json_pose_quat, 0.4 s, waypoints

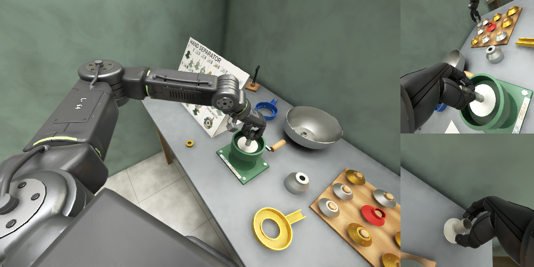R 579 -596 802, 0 1 -100, 79 -62 0, 35, tips 13 15 104, 20 63 105, 5 63 105, -9 33 56, -18 33 50. L 494 42 918, 4 -3 -100, -52 85 -4, 5, tips 14 -31 103, 21 -44 104, 2 -52 105, -8 -36 47, -18 -35 43. Base. Head 28 50. Camera 120 34 1339, 56 30 -77, 47 -88 0
{"right": {"position": [0.579, -0.596, 0.802], "rotation": [0.003, -0.899, -0.437, -0.001], "gripper": 0.035, "thumb": [0.013, 0.015, 0.104], "index": [0.020, 0.063, 0.105], "middle": [0.005, 0.063, 0.105], "ring": [-0.009, 0.033, 0.056], "little": [-0.018, 0.033, 0.050]}, "left": {"position": [0.494, 0.042, 0.918], "rotation": [0.014, -0.273, 0.962, -0.017], "gripper": 0.005, "thumb": [0.014, -0.031, 0.103], "index": [0.021, -0.044, 0.104], "middle": [0.002, -0.052, 0.105], "ring": [-0.008, -0.036, 0.047], "little": [-0.018, -0.035, 0.043]}, "base": [0.000, 0.000, 0.000], "head": [0.486, 0.880]}

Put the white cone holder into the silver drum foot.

{"right": {"position": [0.580, -0.597, 0.802], "rotation": [0.002, -0.899, -0.437, 0.000], "gripper": 0.036, "ring": [-0.009, 0.034, 0.056]}, "left": {"position": [0.496, 0.043, 0.902], "rotation": [0.013, -0.273, 0.962, -0.016], "gripper": 0.000, "thumb": [0.019, -0.065, 0.082], "index": [0.016, -0.029, 0.096], "middle": [0.004, -0.030, 0.093], "little": [-0.018, -0.034, 0.044]}}
